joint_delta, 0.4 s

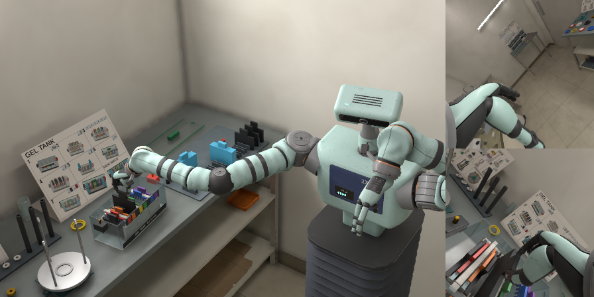R joints 85 34 101 64 -65 -63 18, 446 -738 1023, 1 -7 -100, 15 -99 8, 20, tips 13 16 105, 13 60 105, 5 37 53. L joints 136 73 -81 96 138 -112 90, 454 188 1352, 0 0 -100, -100 0 0, 81, tips 13 10 103, 18 -89 104, 3 -90 105. Torso joints 264. Base. Camera 1420 576 2203, -64 -55 -54, -62 78 -4

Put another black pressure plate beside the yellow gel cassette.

R474491511497513519499485t501512498i502489498m500500500 B500500500
